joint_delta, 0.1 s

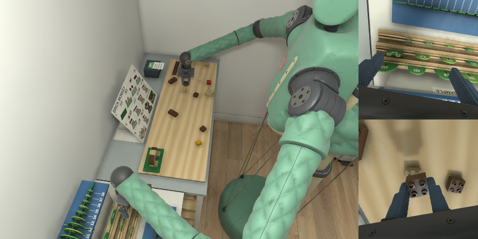R joints 21 57 -45 96 56 -75 -69, 647 -476 846, 0 0 -100, -99 -14 0, 31. L joints 31 65 -44 105 67 -85 31, 670 494 1029, 0 0 -100, 0 100 0, 110. Torso joints 945. Base. Camera 358 891 2112, 16 -62 -77, -97 -23 -1

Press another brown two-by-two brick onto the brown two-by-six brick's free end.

R516469489526476465548470 L500500500499500500500500 B500500500
